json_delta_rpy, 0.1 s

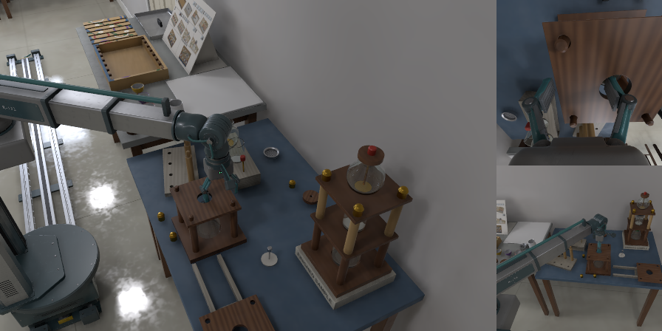R 611 -549 146, 0 0 -100, -100 4 0, 76. Camera 297 -1339 1011, 34 66 -67, 89 -46 -1

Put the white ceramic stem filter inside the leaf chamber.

{"arm": {"position": {"x": 1.4, "y": -6.0, "z": 10.0}}}
